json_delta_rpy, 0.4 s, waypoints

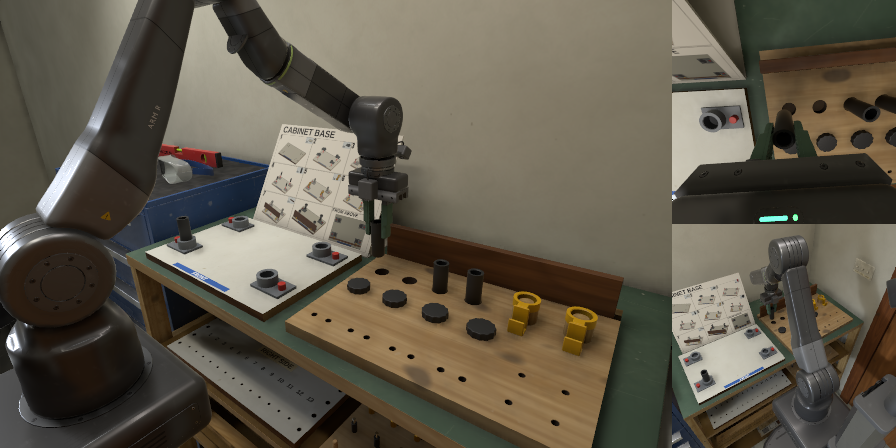R 584 -128 115, 0 -1 -100, 5 -100 1, 27. Base. Camera -50 -575 443, 69 61 -37, 65 -76 -4

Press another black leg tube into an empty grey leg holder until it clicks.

{"arm": {"position": {"x": -6.2, "y": 166.2, "z": 1.1}, "rotation": {"roll": 0.2, "pitch": 0.0, "yaw": -1.0}, "grip": 0.00}, "base": {"forward": -0.1, "left": 0.2, "turn_left": 0.0}}
